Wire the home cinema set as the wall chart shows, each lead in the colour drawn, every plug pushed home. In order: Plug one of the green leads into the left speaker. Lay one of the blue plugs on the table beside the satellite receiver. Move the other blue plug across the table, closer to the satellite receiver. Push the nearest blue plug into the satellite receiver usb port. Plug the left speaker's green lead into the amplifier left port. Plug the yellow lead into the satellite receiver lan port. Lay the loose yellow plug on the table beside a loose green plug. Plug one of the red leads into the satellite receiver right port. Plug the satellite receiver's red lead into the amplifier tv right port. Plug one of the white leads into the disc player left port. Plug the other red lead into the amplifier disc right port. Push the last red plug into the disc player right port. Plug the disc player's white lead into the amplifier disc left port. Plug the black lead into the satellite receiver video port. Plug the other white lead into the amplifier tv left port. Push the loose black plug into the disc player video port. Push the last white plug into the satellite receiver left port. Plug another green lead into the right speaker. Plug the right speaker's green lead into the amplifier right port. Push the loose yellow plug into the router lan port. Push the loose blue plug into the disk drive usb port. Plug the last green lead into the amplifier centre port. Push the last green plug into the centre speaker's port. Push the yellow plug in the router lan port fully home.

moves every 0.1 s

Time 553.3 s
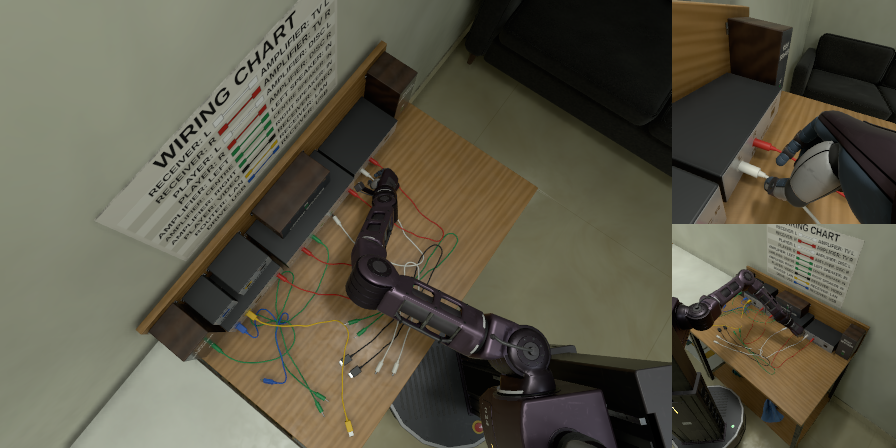C575 R526786356462587533566500575008t513524605i513554605m505537563r492534555l483533550e518708274

R475499455500508500500
R475500455500509500500
R475502456500509500500
R476504457500508500500
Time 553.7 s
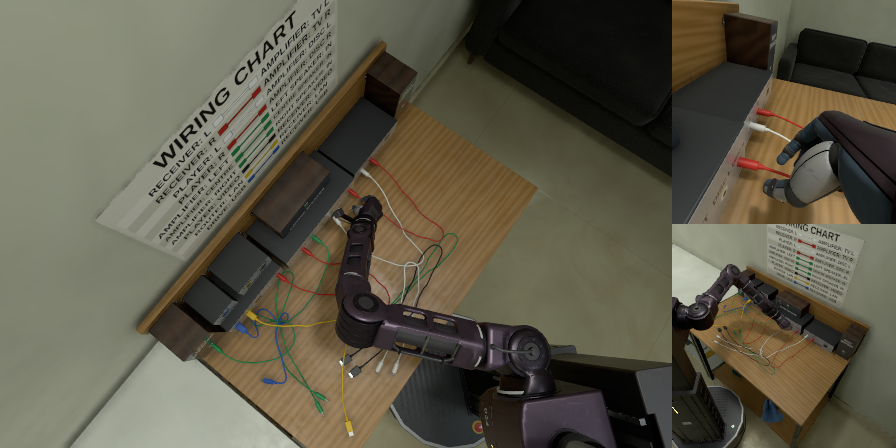C575 R515787337467586538575500566010t513523605i513555606m505537563r492534556l483533550e512705256

R477507460500507500500
R479509466499506500500
R484513480499505500500
R489515493500503500500
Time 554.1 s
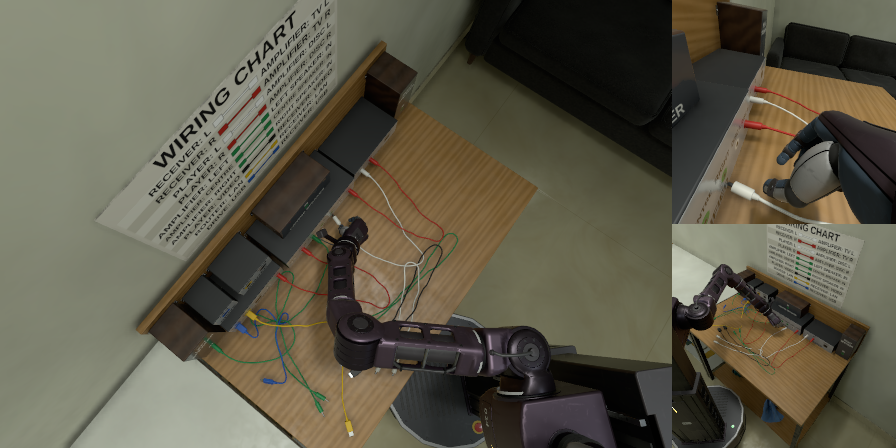C575 R507791325470587540580500560010t513523605i513555606m505537563r492534556l483533550e511706246

R495510500
hold
hold
hold
